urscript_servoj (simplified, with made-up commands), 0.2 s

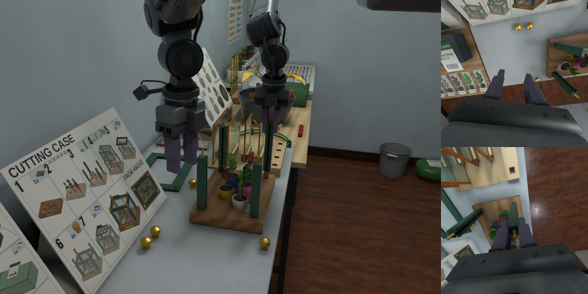R joints 73 29 -118 119 -64 -29 88, 276 -126 193, 0 0 -100, -100 2 0, 21. L joints 88 51 -118 108 -62 -10 -56, 410 287 247, 0 0 -100, -35 -94 0, 42. Torso joints 658. Base. Camera 182 961 571, 20 -90 -38, -97 -23 3
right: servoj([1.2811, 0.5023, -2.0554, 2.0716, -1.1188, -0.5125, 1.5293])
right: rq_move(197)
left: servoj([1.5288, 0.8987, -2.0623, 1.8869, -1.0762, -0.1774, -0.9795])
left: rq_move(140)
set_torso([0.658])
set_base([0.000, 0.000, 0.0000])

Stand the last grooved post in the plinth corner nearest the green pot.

right: servoj([1.2736, 0.5038, -2.0587, 2.0613, -1.1088, -0.5173, 1.5154])
right: rq_move(254)
set_base([0.000, 0.000, -0.0001])
